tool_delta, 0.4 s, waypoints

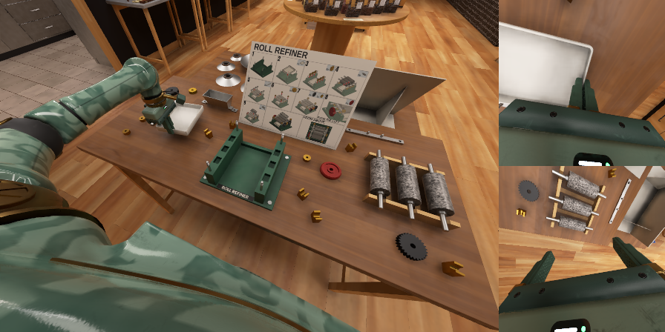R 522 173 180, 13 94 31, -18 -28 94, 110. L -303 446 485, 1 100 0, -23 0 -97, 2. Base. Camera 1319, 0 82 58, 100 0 0

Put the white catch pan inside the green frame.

R501500499500500499500 L500500488500500500498 B500501500
